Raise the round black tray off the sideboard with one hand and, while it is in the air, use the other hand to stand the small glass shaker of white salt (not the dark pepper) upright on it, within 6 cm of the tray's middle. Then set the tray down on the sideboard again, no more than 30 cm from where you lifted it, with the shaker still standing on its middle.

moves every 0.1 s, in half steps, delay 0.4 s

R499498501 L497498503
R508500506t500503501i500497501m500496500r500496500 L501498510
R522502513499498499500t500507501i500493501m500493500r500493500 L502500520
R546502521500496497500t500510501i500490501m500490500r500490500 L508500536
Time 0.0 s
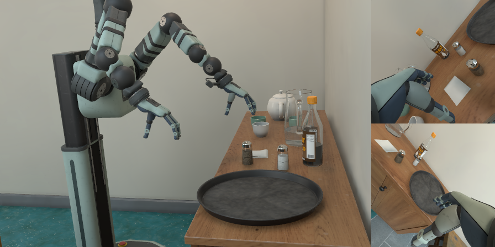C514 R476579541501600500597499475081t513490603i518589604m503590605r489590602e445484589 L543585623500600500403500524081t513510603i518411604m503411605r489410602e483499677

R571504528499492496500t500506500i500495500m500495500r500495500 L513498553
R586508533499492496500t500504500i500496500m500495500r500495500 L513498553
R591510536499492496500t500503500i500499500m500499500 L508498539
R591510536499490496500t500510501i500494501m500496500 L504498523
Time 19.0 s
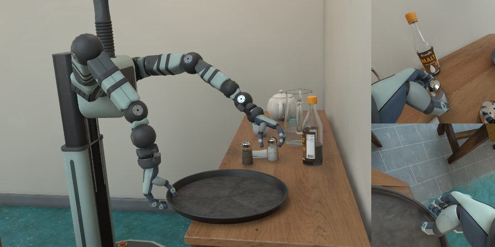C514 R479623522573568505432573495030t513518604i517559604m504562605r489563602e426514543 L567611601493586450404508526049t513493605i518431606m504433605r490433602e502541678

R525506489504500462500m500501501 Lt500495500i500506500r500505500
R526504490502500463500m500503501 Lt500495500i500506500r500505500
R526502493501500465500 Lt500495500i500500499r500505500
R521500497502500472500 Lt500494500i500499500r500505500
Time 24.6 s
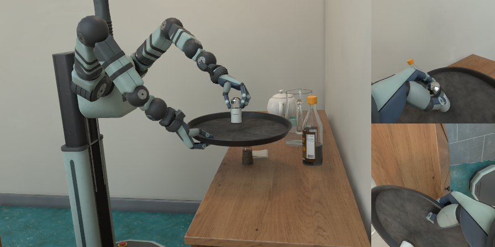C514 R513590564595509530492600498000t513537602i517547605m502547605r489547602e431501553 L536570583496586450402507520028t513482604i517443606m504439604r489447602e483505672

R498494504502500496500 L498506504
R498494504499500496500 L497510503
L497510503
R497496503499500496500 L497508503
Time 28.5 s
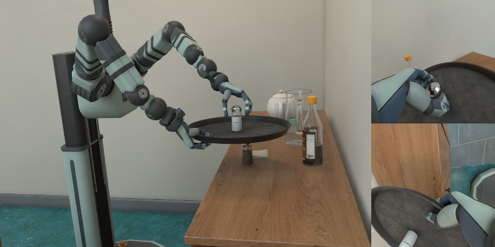C514 R512590565595509530492599493000t513537602i518547605m504547605r489548602e431500553 L536576583496586450402507520054t512494604i518428605m503427605r489427602e485508671

R497496503 L496434517500498500500
R493496495 L495444539500494500500
R490496482504504496500 L495458563500490500500
R485496468504506496500 L495468585500486500500
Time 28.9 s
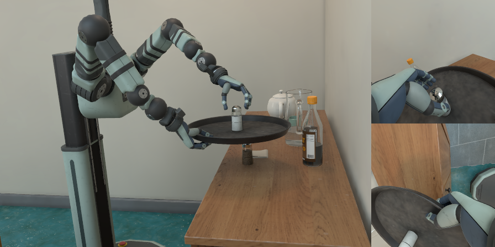C514 R512590565595509530492599493000t513537602i517547605m503547605r489547602e431500553 L536567584496586450402507520054t512494604i518428605m503427605r489427602e483503673

R480498456503506495500 L495476596500484500500
R475498448502508496500 L493480600500484500500
R472498442503510497500 L493480600500484500500
R474498440504510496500 L493480597500484500500
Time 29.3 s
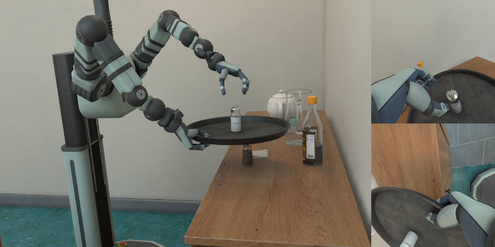C514 R511590560596509528492600494000t513537602i517547605m503547605r489547602e429501552 L535557596499586450401507513054t512494604i518428605m503427605r489427602e480494683

R472498442504508496500 L493480592500484500500
R474498440503508495500 L494486572500488500500
R474498440502510496500 L497490548500492500500
R474500440503510497500e489510491 L499494525
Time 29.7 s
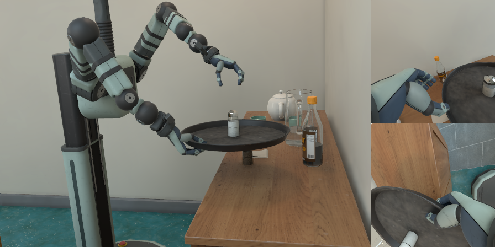C514 R505591547597509522492600495000t513537602i517547605m503547605r489547602e423503549 L534553617506586449400507500054t512494604i518428605m503427605r489427602e477486698

R474500440504508496500e503508495
R475504445503508495500e502514490
R477510451502508496500e491522484
R479524462502506496500e487532477
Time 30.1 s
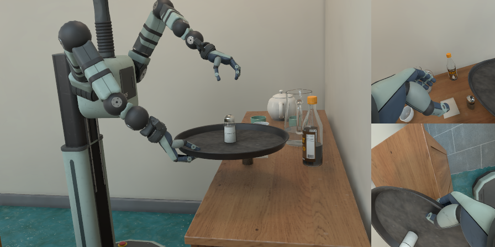C514 R500591533598509515492600497000t513537602i517547605m503547605r489547602e419504547 L534551627509586450400507494054t512494604i518428605m503427605r489427602e475483706

R485534471502504496500e490542474
R488546478502504496500e494550473
R491554484e494556473
R492556488503502495500e489560472
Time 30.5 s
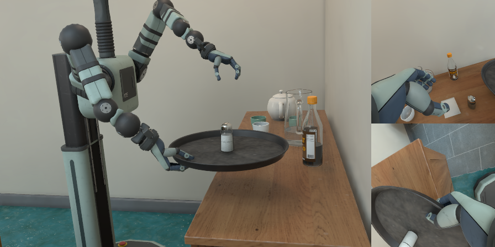C514 R495595522599509510492600498000t513537602i517547605m503547605r489547602e419508545 L534551628509586450400507494054t512494604i518428605m503427605r489427602e475483706

R492556488503502495500e482564473
R491556490502502496500e483562478
R491552490502502496500e487560482
R493544493502502496500e491552487
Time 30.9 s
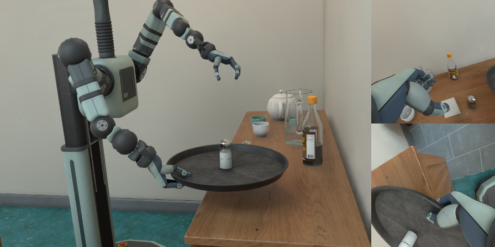C514 R493606518599509508491600498000t513537602i517547605m503547605r489547602e419516541 L534551627509586450400507494054t512494604i518428605m503427605r489427602e475483706

R496536496m501483489r501493497e489544491
R497524500t504528484i498472482e492534494
R497514503e492524497
R497506503e496516498
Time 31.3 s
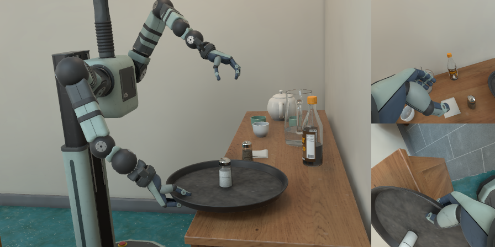C514 R492619514599508507492600499000t513537602i517547605m503547605r489547602e417530536 L534551627509586450400507494054t512494604i518428605m503427605r489427602e475483706

R498502504e497510500
R498498504e494508500
Re494506500
Re496508498
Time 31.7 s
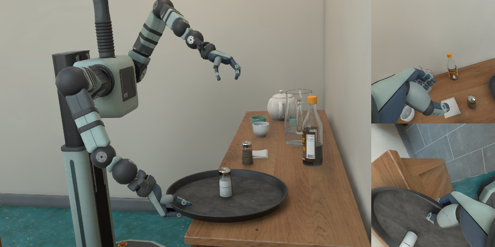C514 R492624513599508506492600499000t513537603i518547605m504547605r489548602e416535535 L534551627509586450400507494054t512494604i518428605m503427605r489427602e475483706

Re496508498
hold
hold
hold
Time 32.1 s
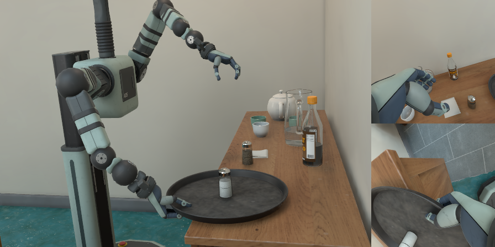C514 R492625514599508506492600499000t513536603i518546605m504547605r489547602e416536535 L534551628509586450400507494054t512494604i518428605m503427605r489427602e475483706

hold
L498500504
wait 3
R498498504500500500500t502517492i498484492m500490495r501496499
Rt500502500i500498500m500499500r500499500
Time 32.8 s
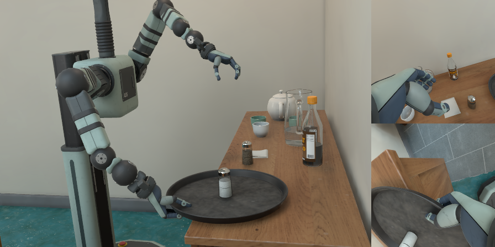C514 R492625514599508506492600499000t513536603i518546605m504547605r489547602e416536535 L534551628509586450400507494054t512494604i518428605m503427605r489427602e475483706

Rt500499500i499501500m500501500r500501500
R499498501500500497500
Ri499500499m500500499r500501499
Rt500500499i500500499m500501499r500501500
Rt500496500i500504500m500504500r500505500
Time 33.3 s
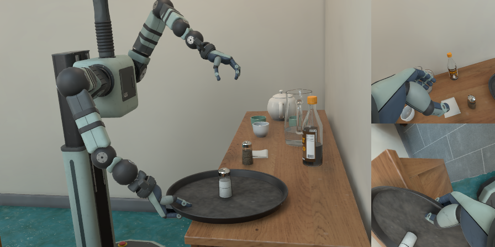C514 R492625514599509507491600498000t514535603i521547605m504547605r489547602e417535535 L534551628509586450400507494054t512494604i518428605m503427605r489427602e475483706

Rt499489500i500509500m500509500r500508500
Rt499483500i499513500m500511500r500510500
Rt499479500i499513500m499512500r500511500
Ri499510500m499510500r500510500
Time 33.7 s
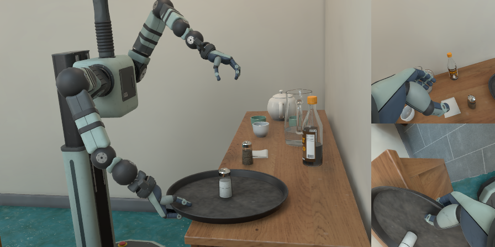C514 R492625514599509507491600498003t513533603i518549605m504549605r489549602e417536535 L534551628509586450400507494054t512494604i518428605m503427605r489427602e475483706

Rt500494501i500505500m499506500
hold
hold
hold
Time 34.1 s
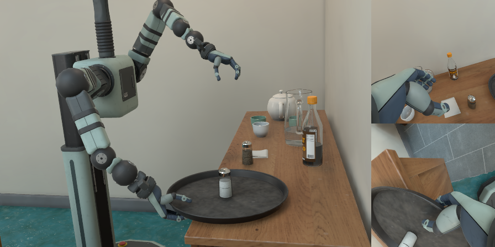C514 R492625514599508507492600499034t512515603i518562605m504562605r489561602e416536535 L534551628509586450400507494054t512494604i518428605m503427605r489427602e475483706

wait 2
R496496504500500503500
R491492505500500508500
R481488509499500517500
R472486511499500525500
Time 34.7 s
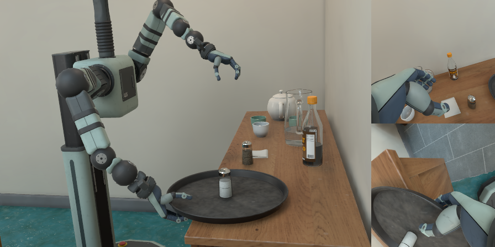C514 R492625514599508507492600499041t512512604i518566605m503566605r489566602e416536535 L534551628509586450400507494054t512494604i518428605m503427605r489427602e475483706

R465484515498500531500
R462484518499500535500
R463486519498500537500
R466488522498500537500
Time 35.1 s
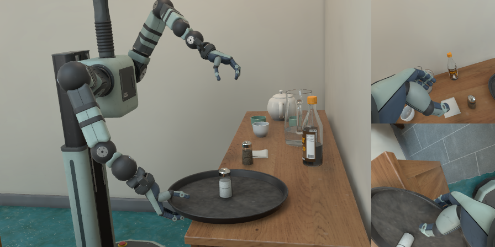C514 R489624515598517507483598498041t512512604i518566605m503566605r489566602e418531535 L534551628509586450400507494054t512494604i518428605m503427605r489427602e475483706

R469488528498502537500
R476484540498502537500
R487480555498502537500
R495478563498502534500
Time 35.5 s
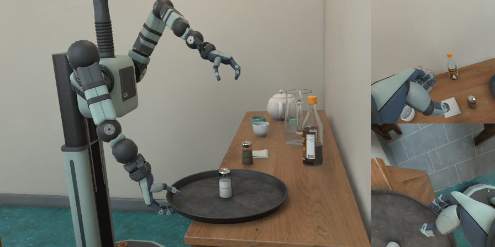C514 R481622518590542506458591497041t512512604i518566605m503566605r489566602e425518541 L534551628509586450400507494054t512494604i518428605m503427605r489427602e475483706

R500478567497504532500
R504480558498504528500
R510486542500502521500
R517490519499500511500
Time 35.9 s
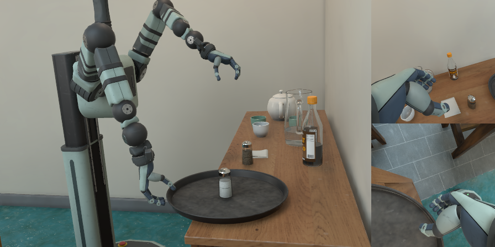C514 R477620527576565504435576497041t512512604i518566605m503566605r489566602e435507550 L534551628509586450400507494054t512494604i518428605m503427605r489427602e475483706

R524494503
R533496495500500500500
R542496492
R553496490
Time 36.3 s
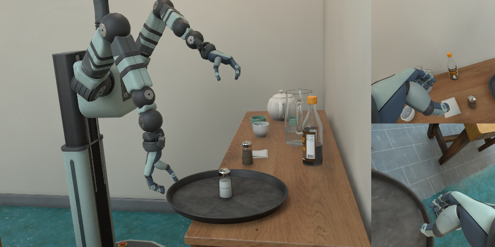C514 R479617538562578502422562498041t512512604i518566605m503566605r489566602e446500563 L534551628509586450400507494054t512494604i518428605m503427605r489427602e475483706

R563498487i500497500
R566498484
R565498485i500496500
R557498486
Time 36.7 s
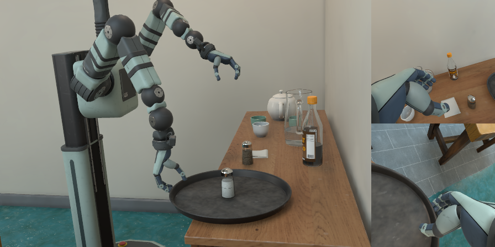C514 R486616536562579502421562498042t512512604i518568605m503566605r489566602e449502563 L534551628509586450400507494054t512494604i518428605m503427605r489427602e475483706

R549498489i500496500
R536496492
R519492497i500496500
R500484503
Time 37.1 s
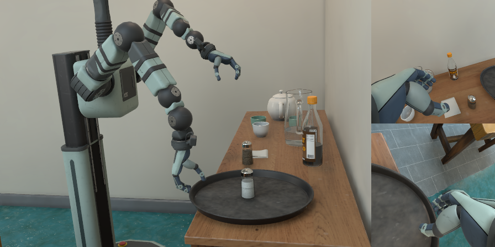C514 R500616533562579502421562498041t512512604i518567605m503566605r489566602e455507564 L534551628509586450400507494054t512494604i518428605m503427605r489427602e475483706

R478470509
R464450511i500496500
R457432512i500501500
R460420512
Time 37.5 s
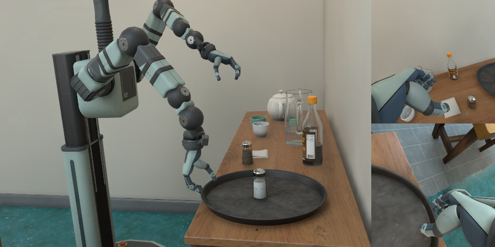C514 R506616531562579502421562498041t512512604i518566605m503566605r489566602e458511564 L534551628509586450400507494054t512494604i518428605m503427605r489427602e475483706

R462414512i500503500
R468422510
R477442507
R486466505
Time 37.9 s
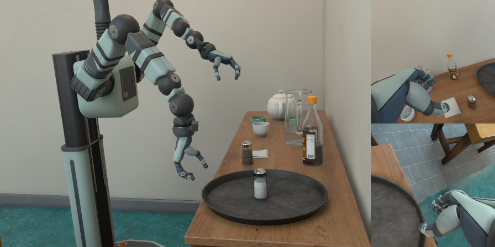C514 R498602533562578502422562498040t512512604i518564605m503566605r489566602e449498567 L534551628509586450400507494054t512494604i518428605m503427605r489427602e475483706

R494484503
hold
hold
hold
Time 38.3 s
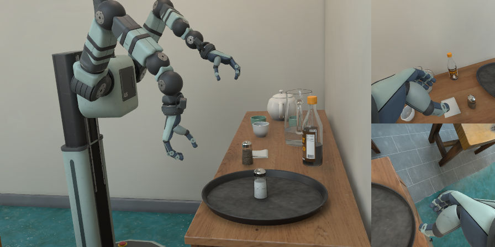C514 R493590535562578502422562498041t512512604i518566605m503566605r489566602e442490571 L534551628509586450400507494054t512494604i518428605m503427605r489427602e475483706

hold
R498498504
R500498506
hold
R500498503
hold
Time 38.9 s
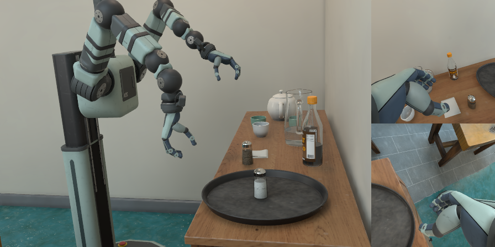C514 R493589534562579502422562498041t512512604i518566605m503566605r489566602e441489571 L534551628509586450400507494054t512494604i518428605m503427605r489427602e475483706

hold
hold
hold
hold
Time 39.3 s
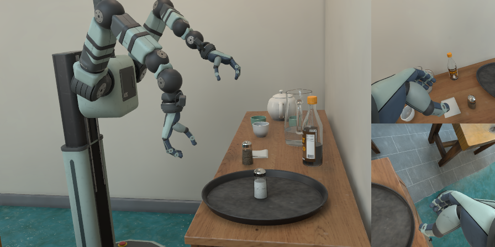C514 R493589535562579502422562498041t512512604i518566605m503566605r489566602e441489571 L534551628509586450400507494054t512494604i518428605m503427605r489427602e475483706

hold
hold
hold
hold
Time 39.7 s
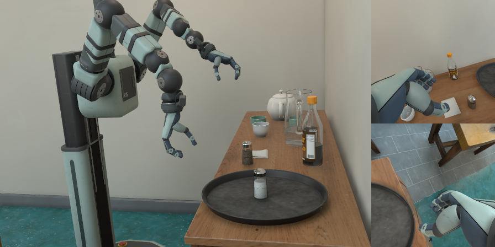C514 R493589535562579502422562498041t512512604i518566605m503566605r489566602e441489571 L534551628509586450400507494054t512494604i518428605m503427605r489427602e475483706

hold
hold
hold
hold
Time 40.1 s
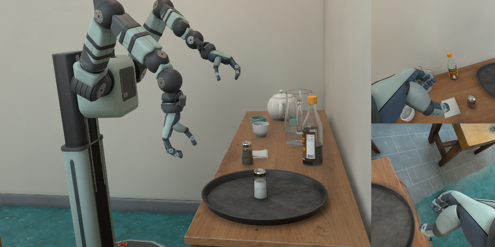C514 R493589535562579502422562498041t512512604i518566605m503566605r489566602e441489571 L534551628509586450400507494054t512494604i518428605m503427605r489427602e475483706

done
